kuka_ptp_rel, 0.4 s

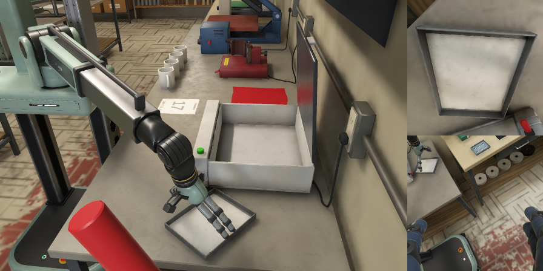R joints -1 113 112 38 -98 43, 578 -7 414, 16 61 -77, 88 -45 -17, 126, tips 0 -75 146, 12 74 147, -12 74 147. L joints 49 82 255 -15 -83 6, 440 711 61, -21 16 -97, -60 -80 0, 126, tips 0 100 128, 12 -100 130, -12 -100 130. Torso joints 661. Camera 1054 824 692, -84 -13 -53, -13 99 -3

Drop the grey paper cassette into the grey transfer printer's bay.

L: PTP_REL {A1 1.87, A2 -2.64, A3 5.1, A4 -0.13, A5 3.18, A6 -1.59}
